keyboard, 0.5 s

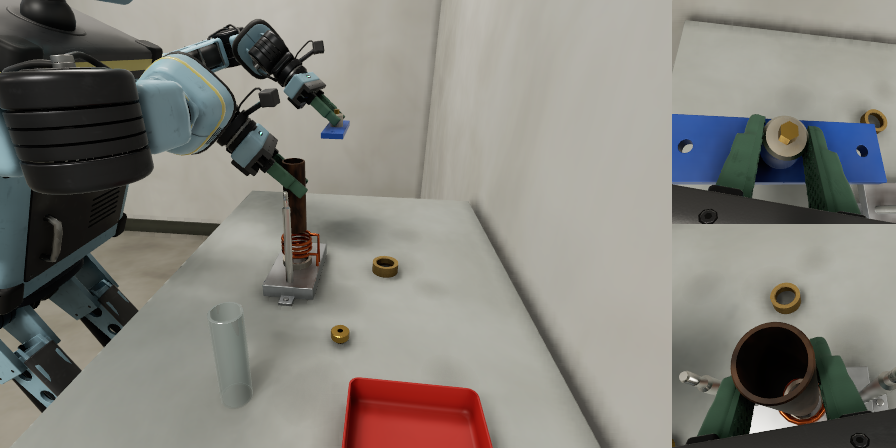R -63 220 641, 73 68 4, 5 0 -100, 39. L 2 146 900, 73 65 -21, -28 1 -96, 29. Base. Camera 1251, 0 42 91, 100 -1 0

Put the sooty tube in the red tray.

R> a1 r31 w1 x38 L> x28
